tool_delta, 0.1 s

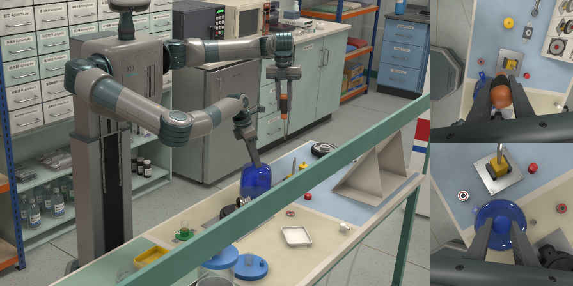R 186 886 1965, 34 94 8, 24 0 -97, 34. L 293 703 2084, 9 100 -5, 95 -10 -31, 29. Base. Camera 1020, 1 38 92, 100 -3 0

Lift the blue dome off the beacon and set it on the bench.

R499501500500500500524 L500500500500500500490 B500500500
